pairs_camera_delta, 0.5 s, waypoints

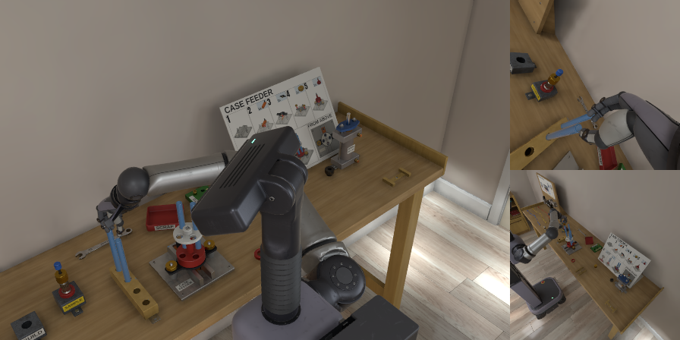R -338 144 1278, 3 80 60, -81 -34 49, 21, tips 13 22 104, 19 56 105, 6 56 105, -8 34 56. Base. Camera 1079, -3 -80 -60

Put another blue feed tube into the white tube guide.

position x=+5 y=+35 z=+26 rotation rx=+0.0 ry=+0.0 rz=+0.0 grip=+2 thumb thumb_x=+0 thumb_y=-2 thumb_z=+0 index index_x=+0 index_y=+1 index_z=+0 middle middle_x=+0 middle_y=+1 middle_z=+0 ring ring_x=+0 ring_y=+0 ring_z=+0
